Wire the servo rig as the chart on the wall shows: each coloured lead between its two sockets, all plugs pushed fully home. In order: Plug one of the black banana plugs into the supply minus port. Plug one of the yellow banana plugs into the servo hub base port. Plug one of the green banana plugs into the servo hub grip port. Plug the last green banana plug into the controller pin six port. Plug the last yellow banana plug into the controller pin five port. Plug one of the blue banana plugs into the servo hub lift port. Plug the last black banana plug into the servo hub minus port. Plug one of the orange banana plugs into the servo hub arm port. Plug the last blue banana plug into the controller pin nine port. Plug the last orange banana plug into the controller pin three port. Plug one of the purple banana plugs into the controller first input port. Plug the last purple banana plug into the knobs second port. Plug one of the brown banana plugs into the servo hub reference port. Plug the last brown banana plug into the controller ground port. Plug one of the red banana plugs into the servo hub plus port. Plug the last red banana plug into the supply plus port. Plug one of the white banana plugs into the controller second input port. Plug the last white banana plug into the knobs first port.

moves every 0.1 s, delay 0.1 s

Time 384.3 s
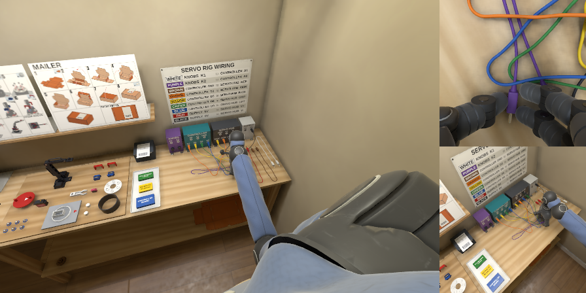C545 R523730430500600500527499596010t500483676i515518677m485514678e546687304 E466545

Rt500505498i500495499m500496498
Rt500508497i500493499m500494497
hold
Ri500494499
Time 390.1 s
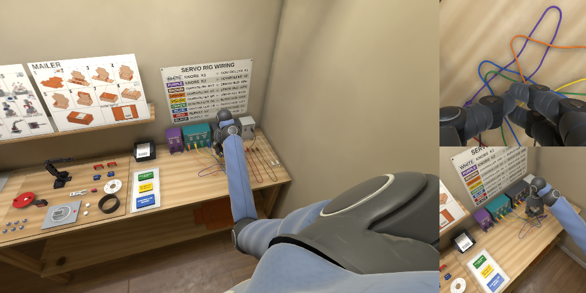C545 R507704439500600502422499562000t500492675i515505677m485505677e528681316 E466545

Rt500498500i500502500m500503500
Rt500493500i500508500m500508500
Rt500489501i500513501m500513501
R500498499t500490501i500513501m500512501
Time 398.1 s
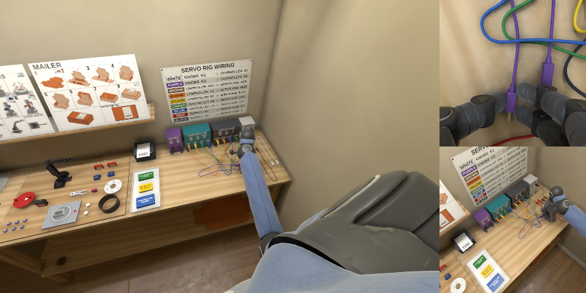C545 R536730432500600500513500599009t500482677i515514678m485513678e551686306 E466545

Rt500509497i500494498m500494498
Rm500495498
hold
hold
R500495498t500511496i500492497m500493497
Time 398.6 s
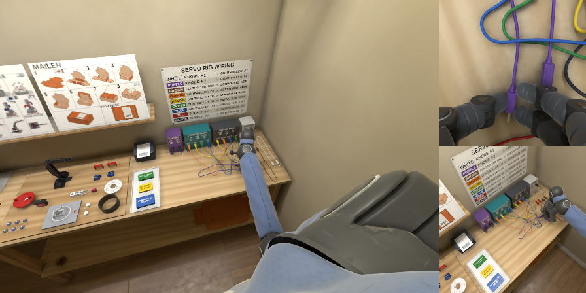C545 R536730432500600500513500599008t500482676i515513678m485512678e551686306 E466545

R500487499501499500500t500513495i500491496m500491496
R500481499501495500500i500490496
R500480499500492500500t500510496i500492497m500492497
R500481500500490500500t500508497i500493497m500494498
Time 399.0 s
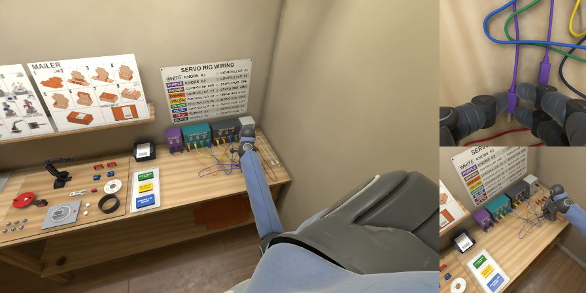C545 R536725431500600500508500600007t500483676i515513678m485512677e552686305 E466545

R497482500500489500500
R492482501501486500500
R487481502501484500500
R485480502501483500500
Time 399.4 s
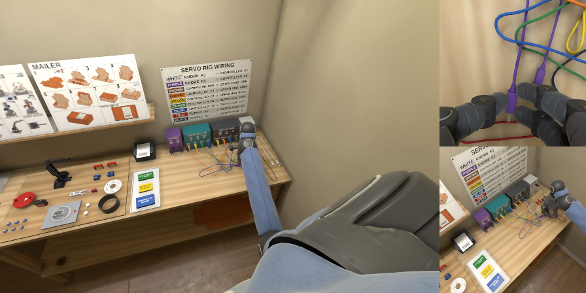C545 R534717432500600501488499599007t500483676i515513678m485512678e551686307 E466545

R485480502501482500500t500510496i500491497m500492497
R485481502501482500500t500512495i500490496m500491496
R484482502501483500500
R483484503500483500500
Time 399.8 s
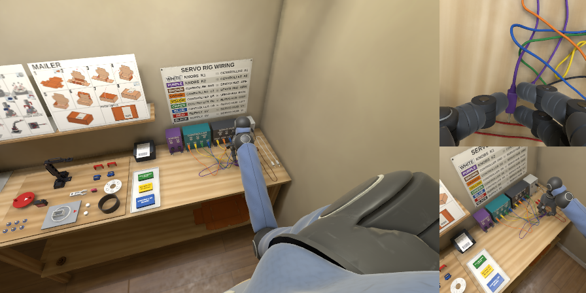C545 R527709434500600502462498592007t500483676i515513678m485512677e546685310 E466545

R481487503500484500500t500510496i500491496m500493497
R479491505500485500500t500511496i500490496m500492497
R477495505500485500500t500510496i500491496m500493497
R476496505500485500500t500508497i500493497m500494498
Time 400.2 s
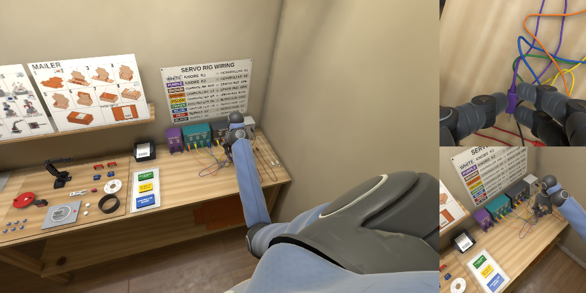C545 R519705436499600502440498580007t500483676i515513678m485512677e540684313 E466545

R475496506500485500500
R476496507500485500500
R476497506500485500500
R476496506501486500500
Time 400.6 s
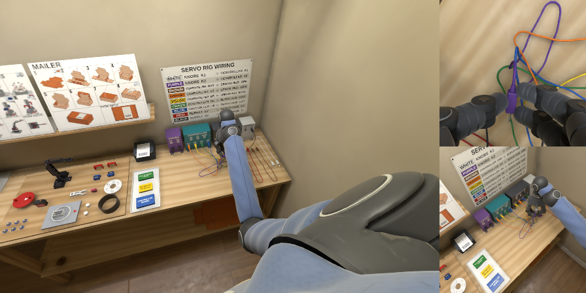C545 R508704439499600501423498564007t500483676i515513678m485512678e534681317 E466545

R476496506500486500500
R476496506500485500500
R476496506500485500500t500509497
R476496506500486500500t500510496i500491497m500492497
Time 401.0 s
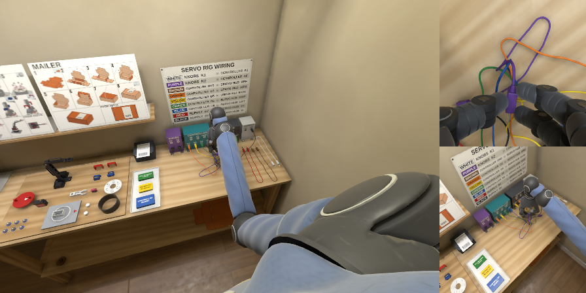C545 R497704442499600501411499545007t500483676i515513678m485512678e528679321 E466545

R476496506501486500500t500509497i500492497m500493498
R475497506501485500500t500510496i500491497m500492497
R475496506500485500500t500512495i500490496m500491496
R476497507500486500500
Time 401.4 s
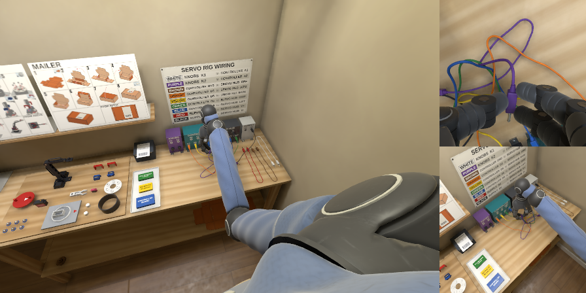C545 R487703446500600501403500523007t500483676i515513678m485512678e522676325 E466545

R477497508500486500500
R478499509500486500500
R479499510501487501500
R479500510501487501500
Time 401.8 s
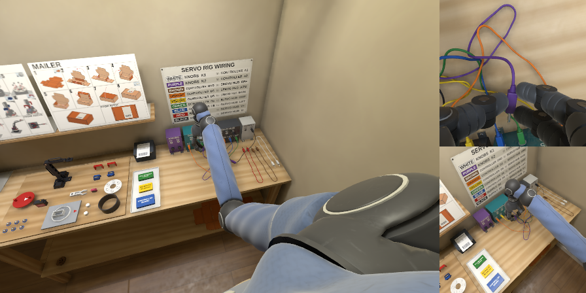C545 R477703450500600500400500502006t500483676i515513678m485512677e516672330 E466545

R479499511500486500500
R479500511500487500500
R479501512500487500500
R480503517500488500500
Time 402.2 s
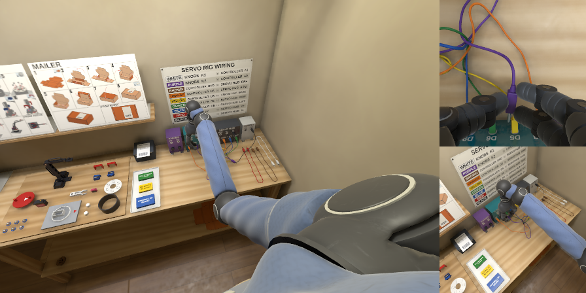C545 R467704455500600500402500481006t500483676i515513678m485512677e511667336 E466545

R481505523501490501500
R486508522501494501500
R491507518
R496503510
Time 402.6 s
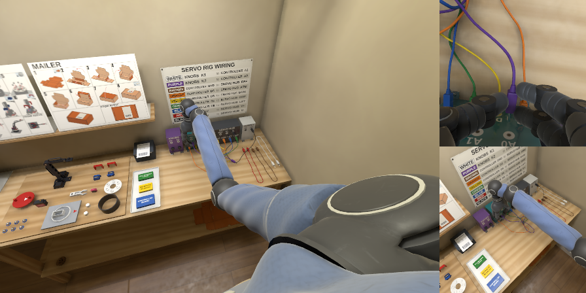C545 R460708465500600499405500469006t500483676i515513678m485512677e509659346 E466545

hold
Rt500510496i500491496m500493497
Rt500508497i500493497m500494498
R500498499
